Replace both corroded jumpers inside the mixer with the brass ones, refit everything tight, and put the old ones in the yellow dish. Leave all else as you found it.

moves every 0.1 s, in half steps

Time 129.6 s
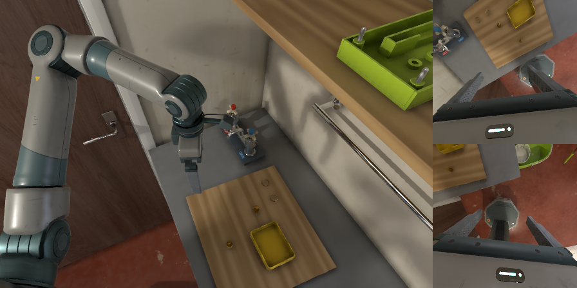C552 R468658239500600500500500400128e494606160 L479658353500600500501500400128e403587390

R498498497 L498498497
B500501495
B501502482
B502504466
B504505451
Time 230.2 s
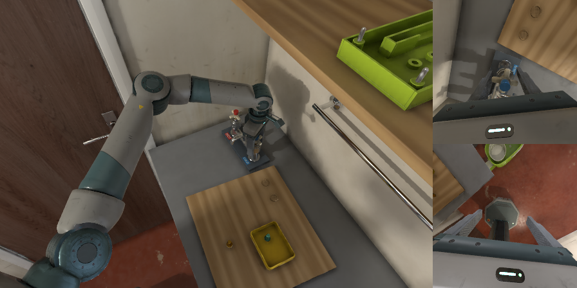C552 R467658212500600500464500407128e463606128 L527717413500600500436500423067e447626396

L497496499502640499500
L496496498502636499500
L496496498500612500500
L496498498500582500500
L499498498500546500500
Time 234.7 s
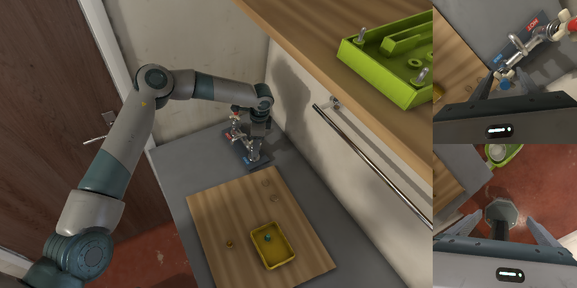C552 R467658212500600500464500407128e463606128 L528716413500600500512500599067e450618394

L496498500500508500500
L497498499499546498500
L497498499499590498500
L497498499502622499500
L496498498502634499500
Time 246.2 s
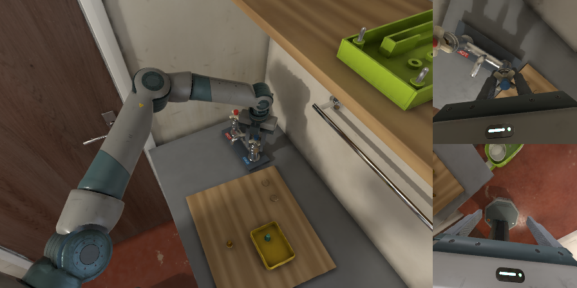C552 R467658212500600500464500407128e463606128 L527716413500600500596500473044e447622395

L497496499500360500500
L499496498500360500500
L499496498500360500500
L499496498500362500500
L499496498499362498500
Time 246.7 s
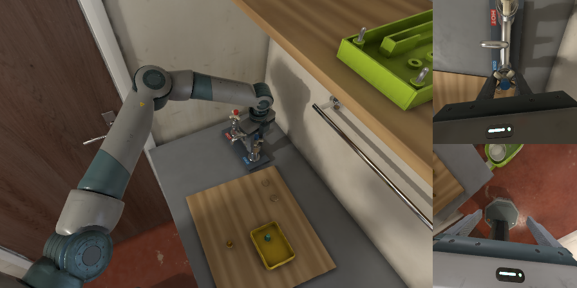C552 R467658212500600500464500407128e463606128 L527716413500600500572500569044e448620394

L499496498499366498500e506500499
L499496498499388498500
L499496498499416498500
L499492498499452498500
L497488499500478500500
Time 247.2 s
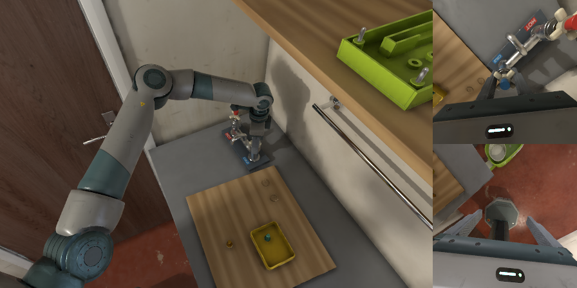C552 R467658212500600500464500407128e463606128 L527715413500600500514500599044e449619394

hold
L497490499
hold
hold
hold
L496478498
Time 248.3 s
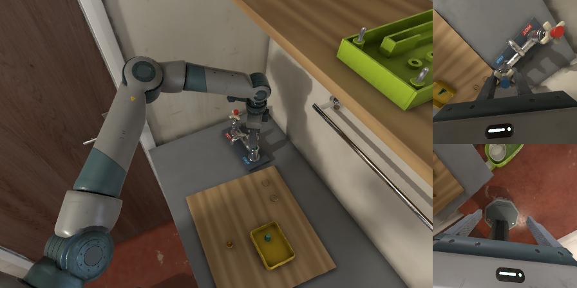C552 R467658212500600500464500407128e463606128 L523704412500600501521499598044e443611393

L391484473498530501500
L386498472498530501500
L390522474498528501500
L401544477498528501500
L415568480498528501500
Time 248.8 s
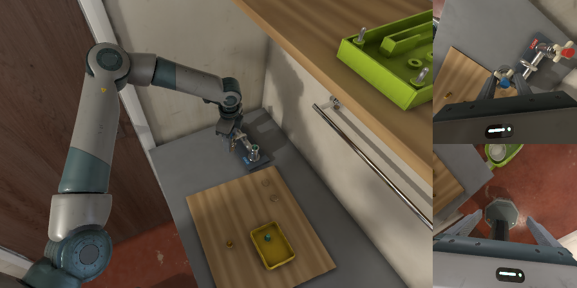C552 R467658212500600500464500407128e463606128 L501706407501600500542499591044e425601392

L430584482498530501500
L447596486500530500500
L459598488500530500500
L474588493500528500500
L485572495500526500500
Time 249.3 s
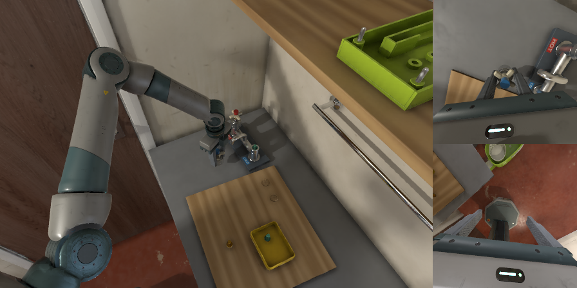C552 R467658212500600500464500407128e463606128 L490726404500600500561500580044e423605394

L493554497500520500500
L497538499
L497524499
L497512499
L497506499
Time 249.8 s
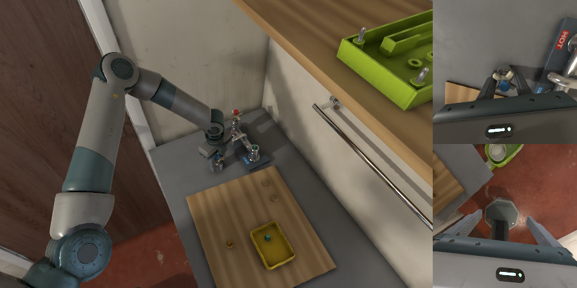C552 R467658212500600500464500407128e463606128 L489735404500600500567500574044e426610395

L499502498
hold
hold
L499500498500500500523
hold
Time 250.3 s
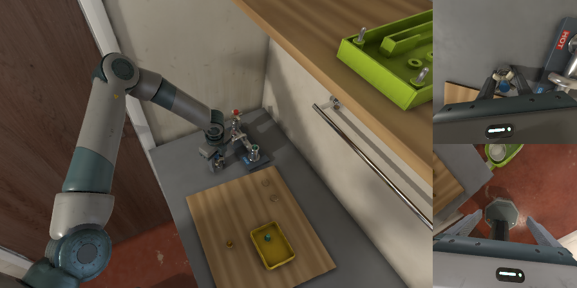C552 R467658212500600500464500407128e463606128 L489735404500600500567500574061e427610395

hold
hold
L497484499
L496460498e480490498
L497428499
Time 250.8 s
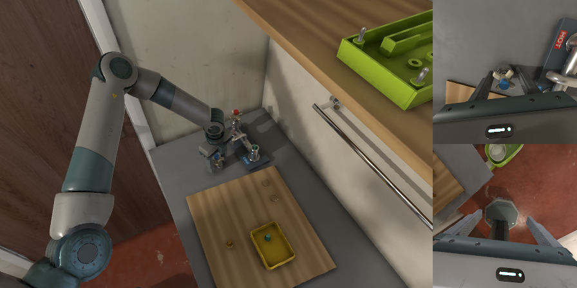C552 R467658212500600500464500407128e463606128 L489732404500600500567500574067e426609395

L497400499
L506382501
L522380505
L551400510500500500466
L584430518
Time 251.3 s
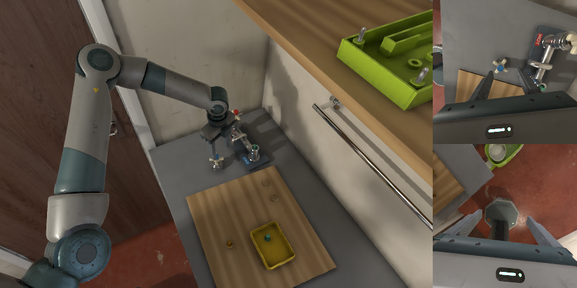C552 R466658212500600500464500407128e463606128 L495709405500600500567500574052e420601392

L609460524
L623480527
L618490527
L607492525
L587496519
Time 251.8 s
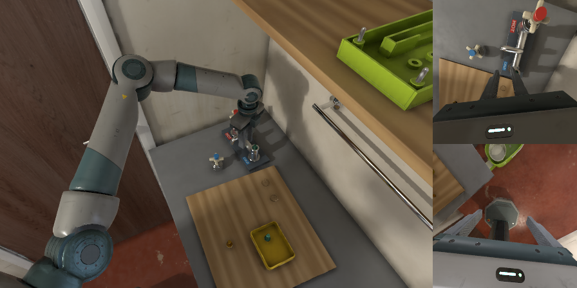C552 R467658212500600500464500407128e463606128 L519706411499600499567501574033e438611394

L568500514
L544504510
L523502507
hold
hold
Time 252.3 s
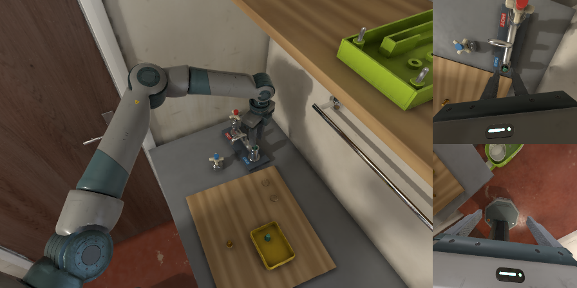C552 R467658212500600500464500407128e463606128 L527706413500600500567500574033e446618395

hold
hold
L499510498
L499522498
L499530498
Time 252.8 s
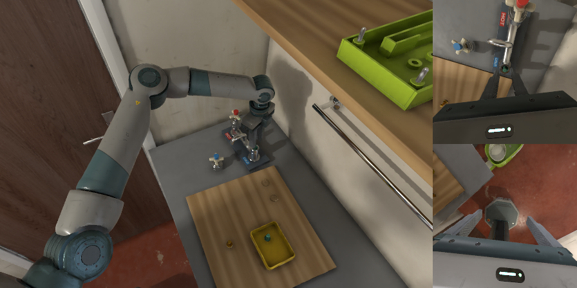C552 R467658212500600500464500407128e463606128 L527709413500600500567500574033e446619395

L497530499
L497530499
L497528499
L497518499
L497508499
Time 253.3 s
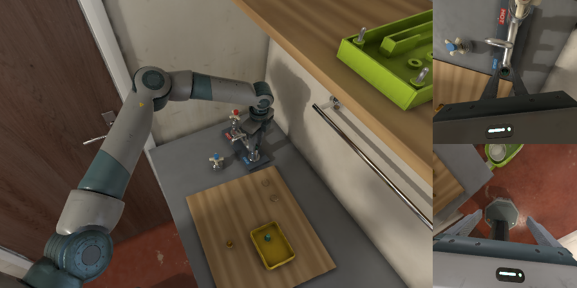C552 R467658212500600500464500407128e463606128 L527715413500600500567500574033e448621395

hold
L499498498500500500468
hold
hold
hold
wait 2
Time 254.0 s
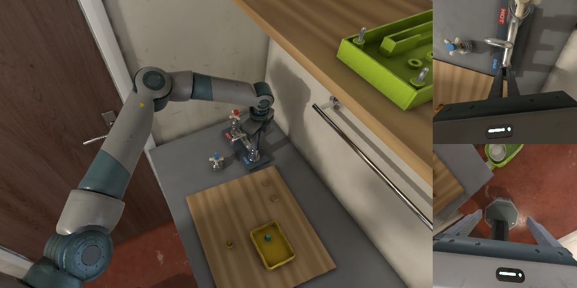C552 R467658212500600500464500407128e463606128 L527715413500600500567500574011e448621395

L497482499
L496464498501502497500
L497442495501510497500
L498428485502520499500
L500434455500528500500
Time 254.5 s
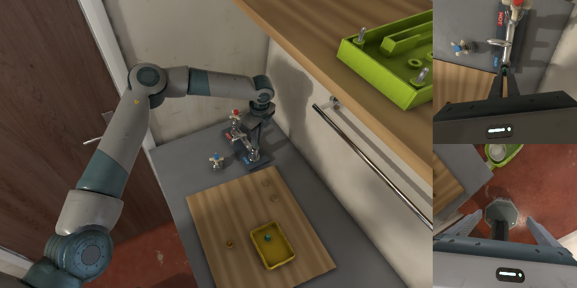C552 R467658212500600500464500407128e463606128 L527706412501600500572499569011e446618395

L505448421500530500500e496496500
L508474396498530501500
L510494383500530500500
L511508378498532501500
L510514376498532501500
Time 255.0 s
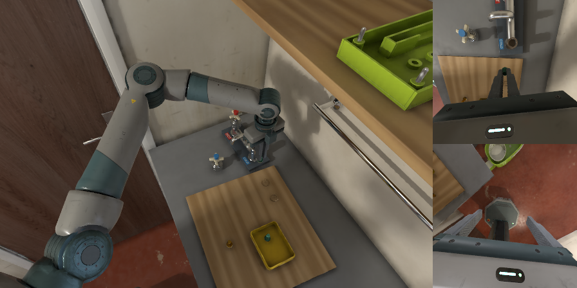C552 R467658212500600500464500407128e463606128 L530703389500600501586499551011e446617394

L509516374498532501500
L509516374499532498500
L512518375499532498500
L510518376499530498500
L510518376498530501500
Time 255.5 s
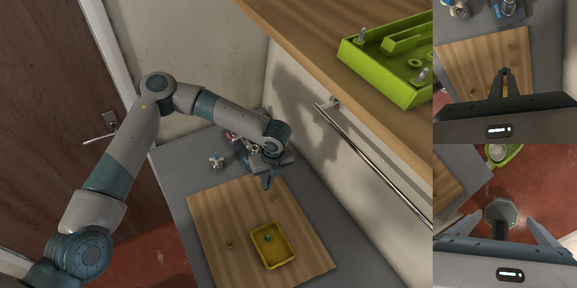C552 R467658212500600500464500407128e463606129 L533707363501600501596499529011e453625394

L510516376498530501500
L510516376500532500500
L512518375500532500500
L512518375500532500500
L510516376500532500500
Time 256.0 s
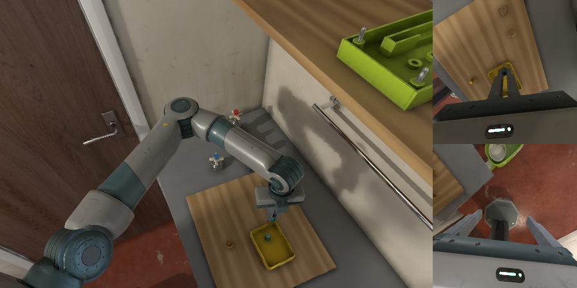C552 R467658212500600500464500407128e463606129 L535711336500600500600500506011e467645390

L510518383500530500500e575600451
L509520393499530498500e569582448
L506524416500530500500e554564454
L502528440500530500500e537550465
L500522467500522500500
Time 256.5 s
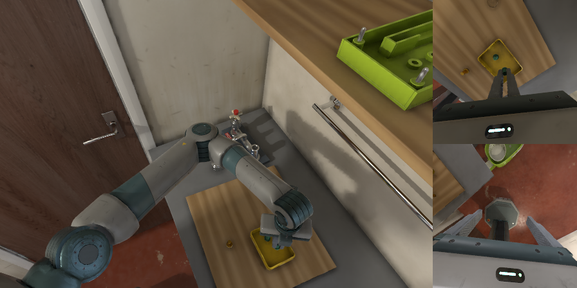C552 R467658212500600500464500407128e463605129 L537717317500600500599500484011e480662380

hold
hold
hold
hold
L497516499
L497532499
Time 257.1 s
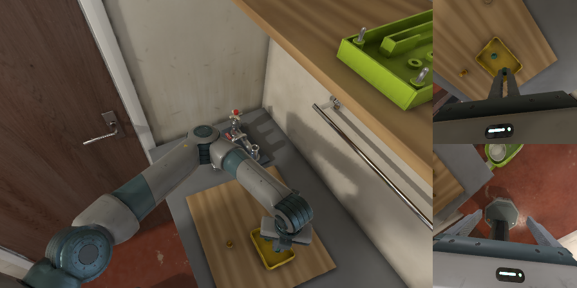C552 R467658212500600500464500407128e463605129 L537718317500600500598500481011e481663379

L497542499
L497542499
L497534499
L497526499499500498518
L497514499
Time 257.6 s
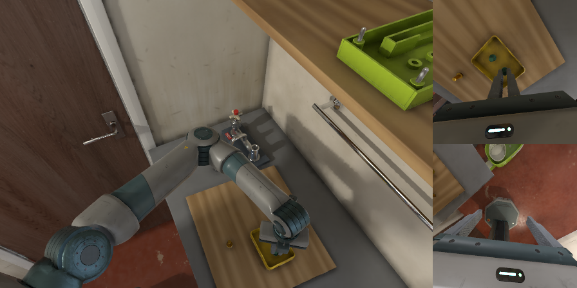C552 R467658212500600500464500407128e463606129 L537727317500600500598500481025e480666379

hold
hold
hold
hold
L497476499
L493456500500500500503
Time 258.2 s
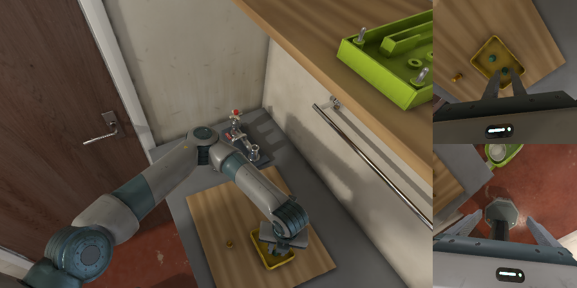C552 R467658212500600500464500407128e463606129 L537726317500600500598500481029e480665379

L472442504
L446444508
L420462515
L401482519
L392494520
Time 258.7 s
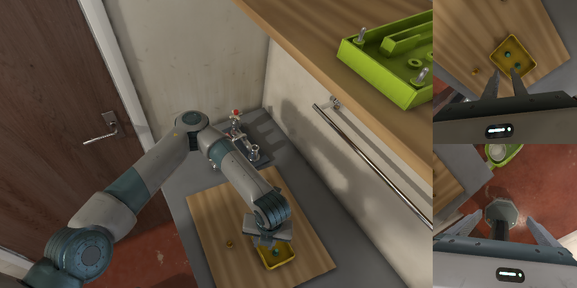C552 R467658212500600500464500407128e463606129 L524718319501600500598499481032e473655386

L390500519
L391500518
L396502518
L412508515
L432514512
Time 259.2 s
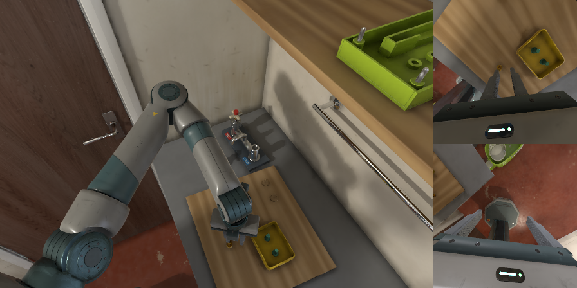C552 R467658212500600500464500407128e463606129 L503720323501600500598499481032e459632393

L459512507
hold
hold
hold
hold
L497508499
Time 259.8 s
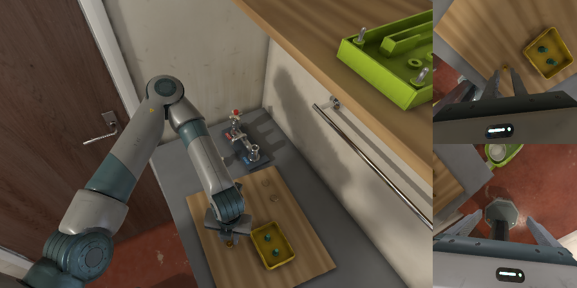C552 R467658212500600500464500407128e463606129 L499721324500600500598500481032e456627393

L499518498
L499528498
L499530498
L498528501
L497526499
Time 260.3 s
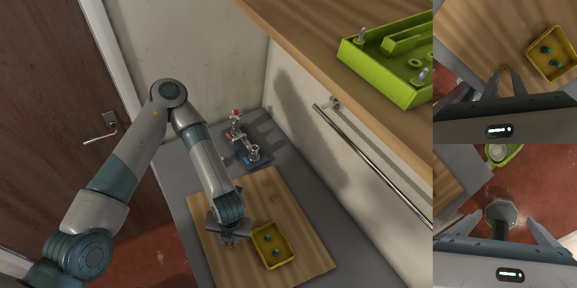C552 R467658212500600500464500407128e463606129 L500726324500600500598500481032e458630393

L497518499
hold
hold
L497498499500500500468
hold
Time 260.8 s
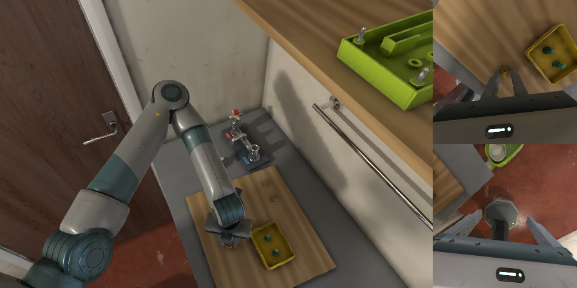C552 R467658212500600500464500407128e463606129 L500729324500600500598500481020e459631393

hold
hold
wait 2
L498478501
L500458504502498499500
L506438525502488499500
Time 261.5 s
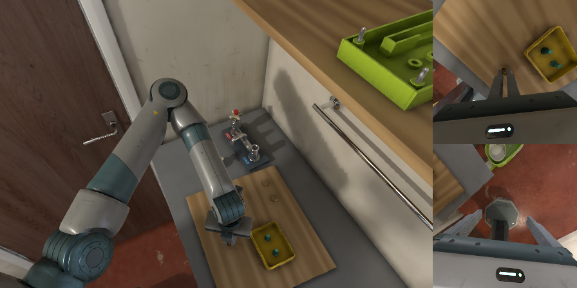C552 R467658212500600500464500407128e463606129 L500725325500600500598500482011e458629393

L512432546500476500500
L521440574500466500500e446424503
L526454595500462500500
L532464608500462500500
L533468614500462500500
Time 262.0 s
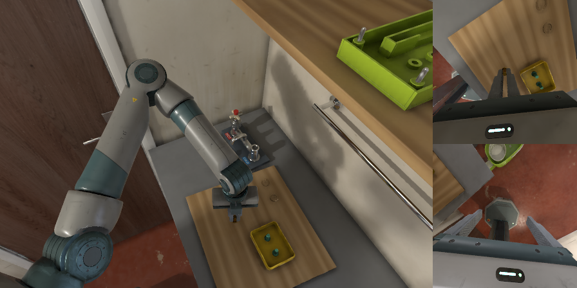C552 R467658212500600500464500407128e463606129 L505715342500600500600500506011e447614393

L533468614502462499500
L533470614502460499500
L533470614502462499500
L533470614502462499500
L532470615502462499500
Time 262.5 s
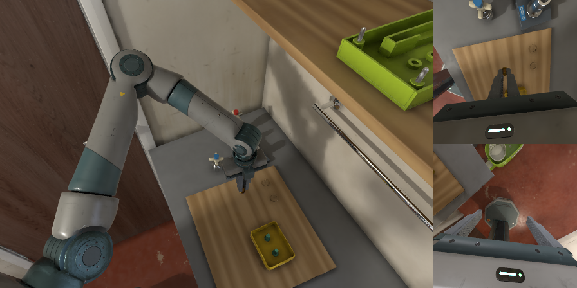C552 R467658212500600500464500407128e463606128 L513709367500600500594500534011e440606392

L533470614502462499500
L533470614502462499500e499510503
L533470614502462499500
L532472612502462499500
L532476612502462499500
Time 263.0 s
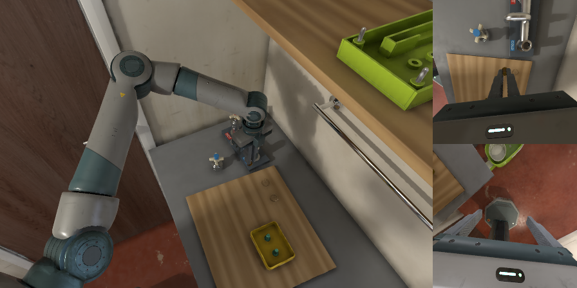C552 R467658212500600500464500407128e463606128 L521703392500600499580500559011e439607393

L532482612502462499500
L529490607503464501500
L525504588503474501500
L518518567
L510528539
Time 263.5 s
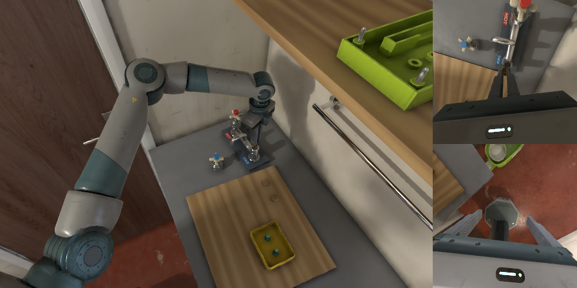C552 R467658212500600500464500407128e463606128 L527704411499600500567501574011e446614393

L504528521
L500518507
hold
L497500499
hold
hold
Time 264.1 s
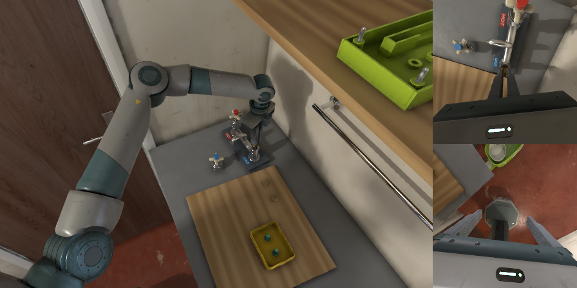C552 R467658212500600500464500407128e463606128 L527707413500600500567500574011e447616394

L499502498
L499508498
L499512498
L497514499
L496514498
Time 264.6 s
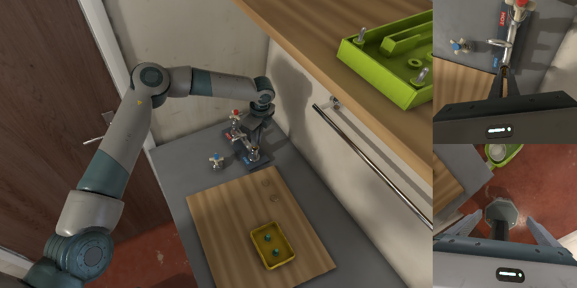C552 R467658212500600500464500407128e463606128 L527710413500600500567500574011e448617394

L496514498
L496516498
L497520499
L497520499
L499518498
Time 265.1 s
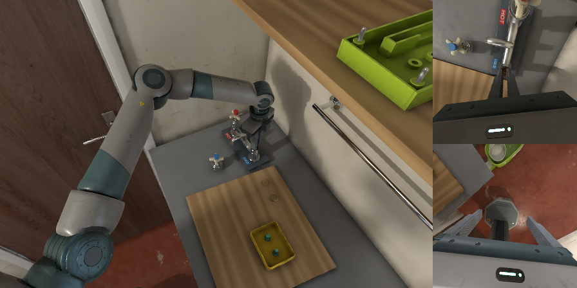C552 R467658212500600500464500407128e463606128 L527714413500600500567500574011e449619394

hold
hold
L497498499
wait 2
L497498499499500498518
hold
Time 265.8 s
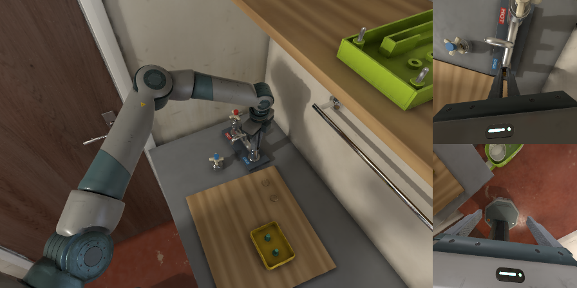C552 R467658212500600500464500407128e463606128 L527715413500600500567500574012e449619394

hold
hold
L496486498
L496468498
L483452496
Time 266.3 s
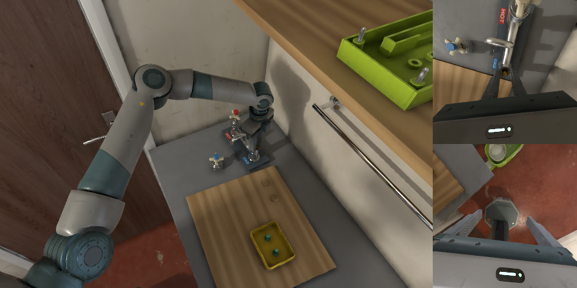C552 R467658212500600500464500407128e463606128 L527714413500600500567500574029e448618394

L460444489
L433452483500500500538
L409470479
L395490476
L387500474
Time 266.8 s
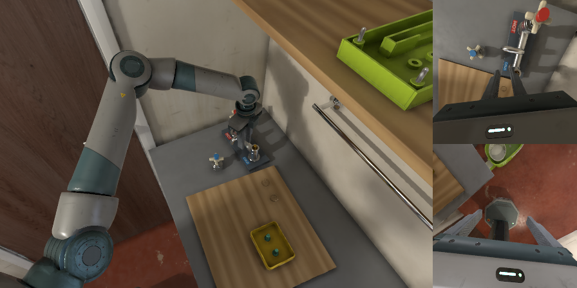C552 R467658212500600500464500407128e463606128 L514706410501600500567499574029e436606393

L387506474
L391510473
L402516476
L420520482
L445516487
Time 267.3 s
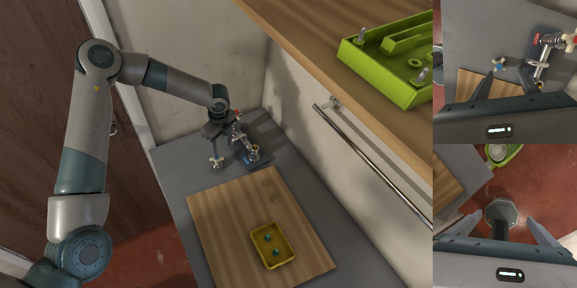C552 R467658212500600500464500407128e463606128 L493709405501600500567499574067e421596390

L470510493
hold
hold
hold
hold
L499528498
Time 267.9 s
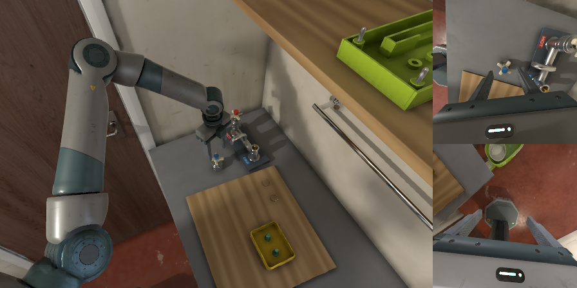C552 R467658212500600500464500407128e463606128 L489711404500600500567500574067e419596390

L499560498
L499586498
L497590499
L497582499
L496568498e530540514
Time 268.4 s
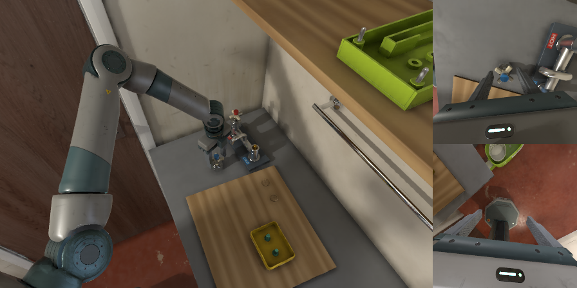C552 R467658212500600500464500407128e463606128 L489727404500600500567500574067e426603393

L496552498e524534511
L497540499
L497524499
hold
L499500498
